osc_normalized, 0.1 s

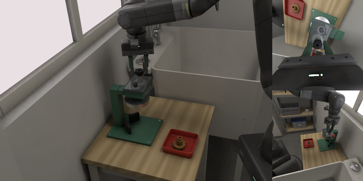R 516 -261 251, 0 0 -100, 100 -3 0, 40. Camera 544 700 761, -1 -85 -53, -100 5 -7

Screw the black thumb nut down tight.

[0.002, 0.003, 0.002, 0.001, 0.000, 0.354, 0.27]
